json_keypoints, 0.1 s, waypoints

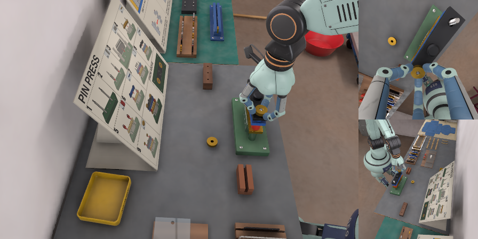R 354 -107 144, 1 0 -100, -93 -38 -1, 23, tips 0 -20 146, 17 10 146, -16 10 146. Base. Camera 356 408 689, 25 -58 -78, -92 -39 0
{"arm": {"points": [353.4, -106.6, 264.3, 374.2, -98.6, 144.5, 334.3, -114.8, 144.2], "thumb": [0.0, -20.3, 145.9], "index": [16.7, 9.5, 146.4], "middle": [-16.2, 9.8, 145.9]}, "base": [0.0, 0.0, 0.000]}

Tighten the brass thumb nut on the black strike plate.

{"arm": {"points": [354.0, -106.8, 264.3, 368.6, -107.3, 144.4, 339.9, -106.1, 144.3], "thumb": [0.0, -8.8, 140.8], "index": [-0.4, 0.9, 136.9], "middle": [-1.1, 0.1, 137.1]}, "base": [-0.6, -0.1, 0.000]}
